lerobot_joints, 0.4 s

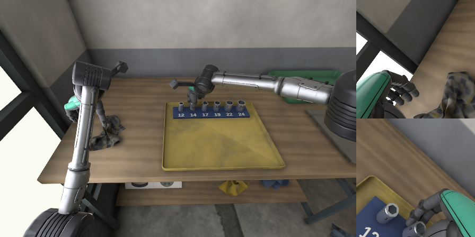R joints 92 22 -106 68 60 -48 58, 663 -71 41, 2 0 -100, 100 9 2, 13, tips 14 33 124, 24 60 125, 6 61 125, -10 42 56, -22 42 51. L joints 31 2 -8 109 -32 -115 48, 507 264 114, 0 1 -100, -50 -87 -1, 60, tips 15 -9 124, 21 -84 126, 4 -85 125, -12 -85 122, -28 -87 109. Torso joints 271. Base. Head -1 39. Camera 126 -1 489, 71 -1 -70, -1 -100 0
{"right_j1.pos": 92.1, "right_j2.pos": 21.7, "right_j3.pos": -105.6, "right_j4.pos": 68.0, "right_j5.pos": 60.5, "right_j6.pos": -47.9, "right_j7.pos": 58.3, "right_grip.pos": 13, "right_thumb_x.pos": 14.4, "right_thumb_y.pos": 32.9, "right_thumb_z.pos": 124.3, "right_index_x.pos": 24.5, "right_index_y.pos": 59.9, "right_index_z.pos": 125.3, "right_middle_x.pos": 6.0, "right_middle_y.pos": 61.3, "right_middle_z.pos": 125.1, "right_ring_x.pos": -10.1, "right_ring_y.pos": 42.3, "right_ring_z.pos": 56.0, "right_little_x.pos": -22.0, "right_little_y.pos": 42.0, "right_little_z.pos": 50.6, "left_j1.pos": 31.3, "left_j2.pos": 2.0, "left_j3.pos": -8.0, "left_j4.pos": 109.0, "left_j5.pos": -32.0, "left_j6.pos": -114.8, "left_j7.pos": 48.1, "left_grip.pos": 63, "left_thumb_x.pos": 15.0, "left_thumb_y.pos": -9.2, "left_thumb_z.pos": 124.1, "left_index_x.pos": 21.2, "left_index_y.pos": -84.2, "left_index_z.pos": 125.5, "left_middle_x.pos": 4.4, "left_middle_y.pos": -84.6, "left_middle_z.pos": 125.5, "left_ring_x.pos": -12.5, "left_ring_y.pos": -85.0, "left_ring_z.pos": 121.7, "left_little_x.pos": -28.0, "left_little_y.pos": -87.3, "left_little_z.pos": 109.0, "t1.pos": 271.5, "forward.pos": 0.0, "left.pos": 0.0, "turn_left.pos": 0.0, "pan.pos": -0.7, "tilt.pos": 39.0}

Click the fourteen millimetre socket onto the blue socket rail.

{"right_j1.pos": 91.6, "right_j2.pos": 21.2, "right_j3.pos": -105.7, "right_j4.pos": 67.3, "right_j5.pos": 60.2, "right_j6.pos": -47.8, "right_j7.pos": 58.4, "right_grip.pos": 0, "right_thumb_x.pos": 17.8, "right_thumb_y.pos": 58.3, "right_thumb_z.pos": 114.3, "right_index_x.pos": 21.5, "right_index_y.pos": 46.3, "right_index_z.pos": 120.3, "right_middle_x.pos": 5.6, "right_middle_y.pos": 48.2, "right_middle_z.pos": 119.3, "right_ring_x.pos": -10.6, "right_ring_y.pos": 41.8, "right_ring_z.pos": 56.7, "right_little_x.pos": -21.6, "right_little_y.pos": 42.0, "right_little_z.pos": 50.5, "left_j1.pos": 31.4, "left_j2.pos": 2.0, "left_j3.pos": -8.0, "left_j4.pos": 108.9, "left_j5.pos": -32.0, "left_j6.pos": -114.7, "left_j7.pos": 48.1, "left_grip.pos": 63, "left_thumb_x.pos": 15.2, "left_thumb_y.pos": -9.2, "left_thumb_z.pos": 124.3, "left_index_x.pos": 21.3, "left_index_y.pos": -84.6, "left_index_z.pos": 125.4, "left_middle_x.pos": 3.6, "left_middle_y.pos": -83.8, "left_middle_z.pos": 125.6, "left_ring_x.pos": -12.1, "left_ring_y.pos": -85.2, "left_ring_z.pos": 121.2, "left_little_x.pos": -27.9, "left_little_y.pos": -87.4, "left_little_z.pos": 108.9, "t1.pos": 271.4, "forward.pos": 0.0, "left.pos": 0.0, "turn_left.pos": 0.0, "pan.pos": -0.7, "tilt.pos": 38.8}
